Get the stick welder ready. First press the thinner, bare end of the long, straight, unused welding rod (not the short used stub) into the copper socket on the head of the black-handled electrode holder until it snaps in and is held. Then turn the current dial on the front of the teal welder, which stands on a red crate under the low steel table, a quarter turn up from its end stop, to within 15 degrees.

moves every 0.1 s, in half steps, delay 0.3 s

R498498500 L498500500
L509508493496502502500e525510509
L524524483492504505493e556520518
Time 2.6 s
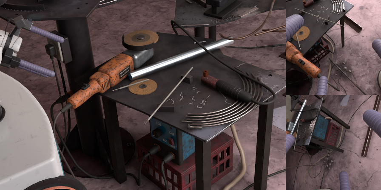C535 R610662407503544590600502495116e539599289 L429663527585552507512493401116e417548489

L543544475487506508500e565526519
L559558467481508510479e560528517
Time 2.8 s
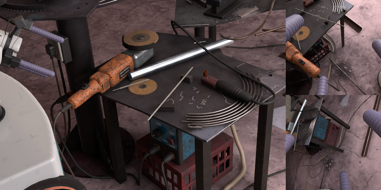C535 R610662407503544590600502495116e539599289 L429663527585553507512492401116e417548489

R498496498 L564564463479508512500e560528513
L566566462479508512485e560532513
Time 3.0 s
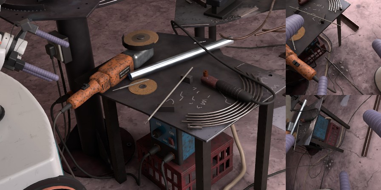C535 R610663407503544590600502495116e539599289 L433667525583555503511489401116e423550491

L566566464479508512500e558534514
L567566466479510512487e556536512
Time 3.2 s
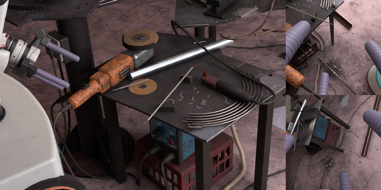C535 R610663407503544590600502495116e539599289 L441674521581558495508481402095e429553493

L567566468479510512500e556540512
L567566472479508512487e555542510
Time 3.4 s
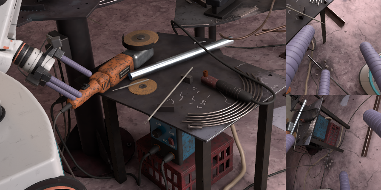C535 R610663407503544590600502495116e539599289 L448681517578562488506474404080e436556495

L568566474479508512500e554546512
L568566474479508512495e551548510
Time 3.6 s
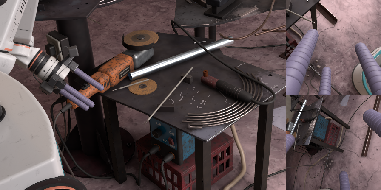C535 R610663407503544590600502495116e539599289 L456689513574564480503466406066e442560496

L570566478479510512500e550552513
L570564480481510512500e548556511
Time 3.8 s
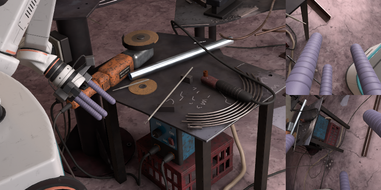C535 R610663407503544590600502495116e539599289 L464697510570566472502459409052e448565497

L561556485483508512500e541550507
L545542491487504510500e531542507
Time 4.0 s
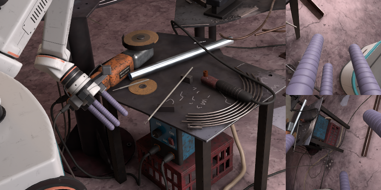C535 R610663407503544590600502495116e539599289 L472704507565566464501451413046e453571499

L526522495492502505500e517526504
L508508499e506512501
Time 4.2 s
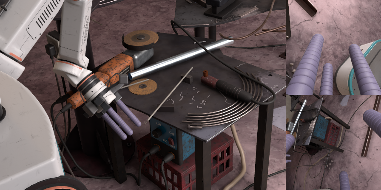C535 R610663407503544590600502495116e539599289 L479712505561567456501445417046e459577500

hold
hold
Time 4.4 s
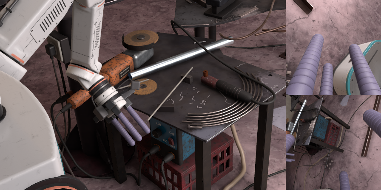C535 R610663407503544590600502495116e539599289 L484716504558566452501441419046e462582501

L498498500
hold
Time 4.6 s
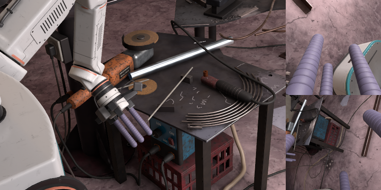C535 R610662407503544590600502495116e539599289 L485716504557566452501441419046e463583501

L498498500
L496496500
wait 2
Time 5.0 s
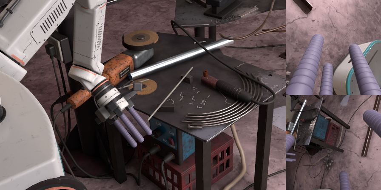C535 R610663407503544590600502495116e539599289 L484716504558566452501441419046e463583501

L500500504500502500500
L509502525500512500500
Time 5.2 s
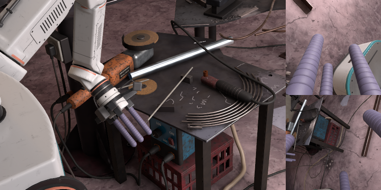C535 R610662407503544590600502495116e539599289 L484716504558566452501441419046e463583501

L518502548500524502500
L523504560500530504500e519536508
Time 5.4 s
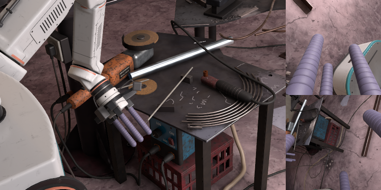C535 R610662407503544590600502495116e539599289 L484716504557566452501441419046e463582501

L523504562502532504500e521542510
L523504564502534504500e516546514
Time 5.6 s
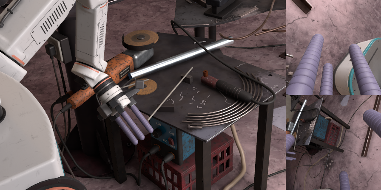C535 R610662407503544590600502495116e539599289 L486716508554567449496441419046e463584501

L523504562500530504500
L520502550500520502500
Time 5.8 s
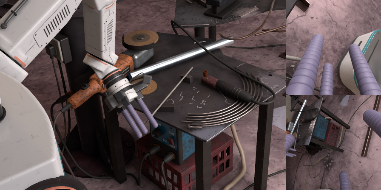C535 R610662407503544590600502495116e539599289 L489717515546568443487441420046e465587502

L514500537502510502500
L506500519502504500500
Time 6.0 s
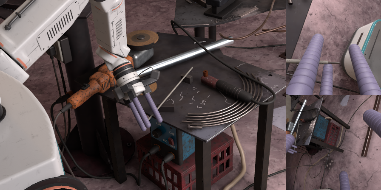C535 R610663407503544590600502495116e539599289 L491717522537569438478441422046e466592504

hold
hold
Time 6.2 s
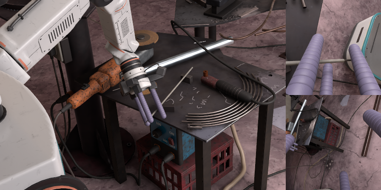C535 R610663407503544590600502495116e539599289 L493718527532569435473441424046e466596506

L500498498500500500460
L500498500500500500460
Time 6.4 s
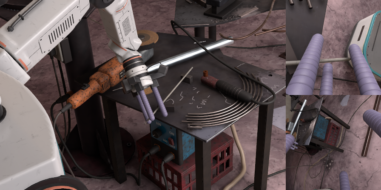C535 R610662407503544590600502495116e539599289 L494718528532569435472441424046e466598507

L498498500500500500460
L498500500500500500478
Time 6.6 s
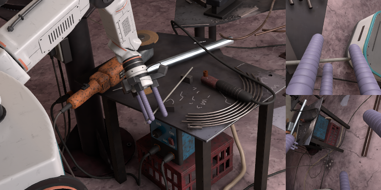C535 R610662407503544590600502495116e538599289 L494718528532569435473442424046e466598507

hold
hold
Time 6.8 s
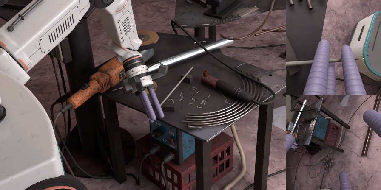C535 R610663407503544590600502495116e539599289 L494718528532569435473441424011e466598507

hold
hold
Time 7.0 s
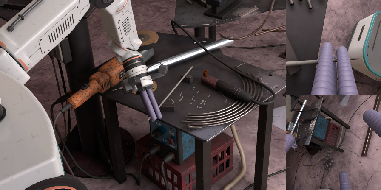C535 R610662407503544590600502495116e539599289 L494718528531569435473441424009e466598507

L500484504504496502500
L505470511510490503500
L513464523519486508500e519462458
L517468530525482511500e530464444
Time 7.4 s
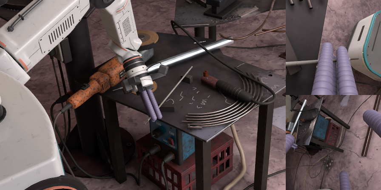C535 R610662407503544590600502495116e539599289 L494718528531569435473441424009e466598507

R498498500 L520472534527480511500e531468440
L520476538529482511500
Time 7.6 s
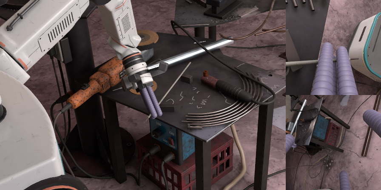C535 R610662407503544590600502495116e539599289 L495715530533572439476444421009e466594505

L523478542532482513500
L525480543532482513500
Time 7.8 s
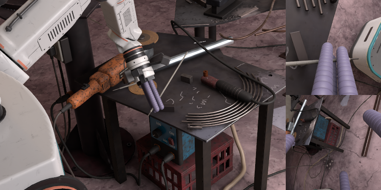C535 R610662407503544590600502495116e538599289 L497711533534579448484451414009e469589499

L527480543531484511500
L527482543533486510500
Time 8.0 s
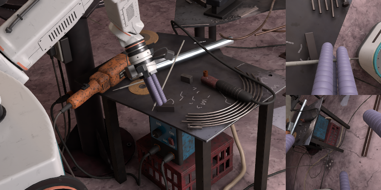C535 R610663407503544590600502495116e539599289 L499709537533585460492460409009e473586492

L527482543533488508500e526502445
L529484543535490508500e513494458
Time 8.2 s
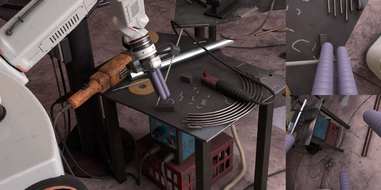C535 R610663407503544590600502495116e539599289 L501707541532590470499468405009e476584485

L529484545537492506500e506490467
L531482545537492504500e507492471
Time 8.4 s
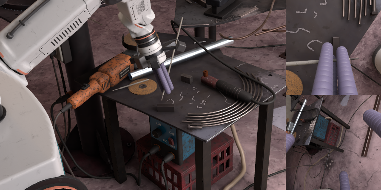C535 R610663407503544590600502495116e539599289 L505705547529595486507483402009e479584478

L531482545536494502500e505494475
L533484543536496502500e504496481
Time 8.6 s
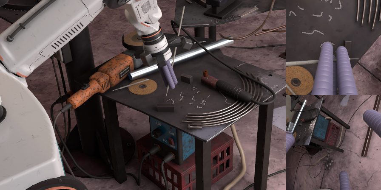C535 R610663407503544590600502495116e539599289 L509703552526597499511496401009e480583474

L533484543538496500500e501496488
L535484540538496496500e499496494
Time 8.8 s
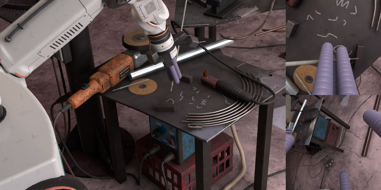C535 R610662407503544590600502495116e539599289 L512701557524596514514510402009e481581470

L535486538536498494500e493494509
L534486536535498492500e487492524
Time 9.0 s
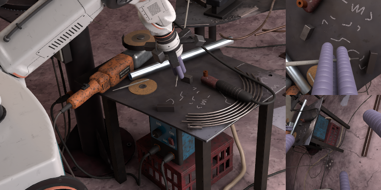C535 R610663407503544590600502495116e539599289 L516700561523594527515524404009e481581468

L528486531531498492500e476486539
L521490526525500493500e463482563
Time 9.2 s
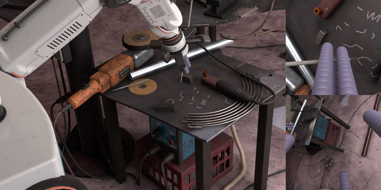C535 R610663407503544590600502495116e539599289 L520698566524588540517537409009e481580467

L521490524523500493500e460488571
L525490525525500491500e469502564
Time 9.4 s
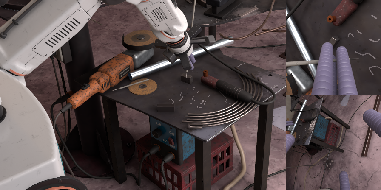C535 R610663407503544590600502495116e539599289 L524696570526582552519548415009e479579470

L529488529529498489500e487520548
L536490530533498486500
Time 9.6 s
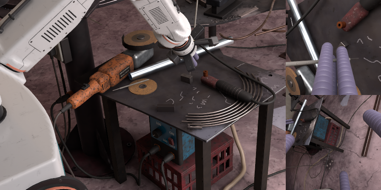C535 R610662407503544590600502495116e539599289 L527695573527575560520556420009e475576476

L536494530535498486500
L529500523531500486500
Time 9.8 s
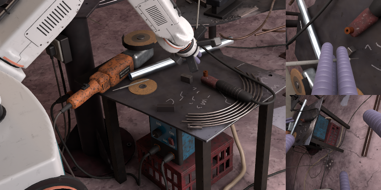C535 R610662407503544590600502495116e539599289 L530694576529569566522563425009e471576483

L516508514525500489500
L507508505515500492500
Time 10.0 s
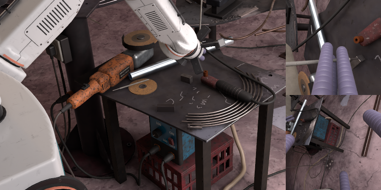C535 R610663407503544590600502495116e538599289 L534693579531559574526570434009e472579486

hold
hold
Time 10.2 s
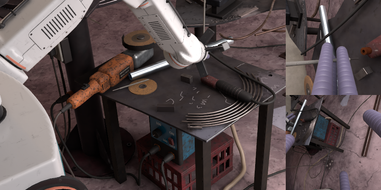C535 R610663407503544590600502495116e539599289 L537694582534548581530576442009e475584487

L496498502
hold
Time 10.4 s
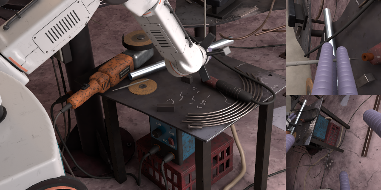C535 R610663407503544590600502495116e539599289 L539695582535542584532579447008e477588487

hold
L498508500
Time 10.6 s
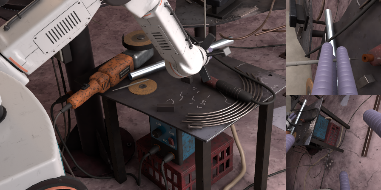C535 R610662407503544590600502495116e539599289 L539695582535541584532579448008e477588487

L496516500
L498518502
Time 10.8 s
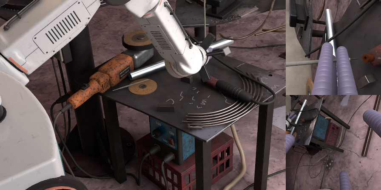C535 R610662407503544590600502495116e538599289 L539695583535541584532579448008e477588487

L498516500
L498516498
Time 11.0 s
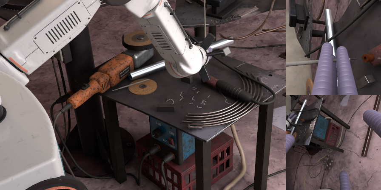C535 R610662407503544590600502495116e538599289 L539695583535542584532579447008e477589487

L498516500
L498510500
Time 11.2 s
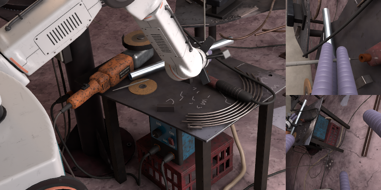C535 R610663407503544590600502495116e538599289 L538698583535541584532579448008e477590488

hold
hold
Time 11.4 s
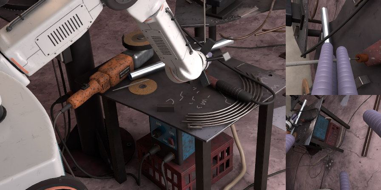C535 R610663407503544590600502495116e539599289 L538699583535541584532579448008e478592489

hold
L498508500
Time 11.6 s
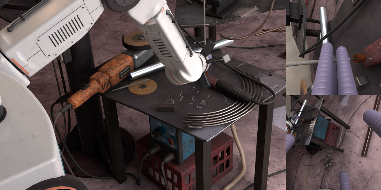C535 R610663407503544590600502495116e538599289 L538701583535541584532579448008e478593489

L498516500
L498520500e512524499
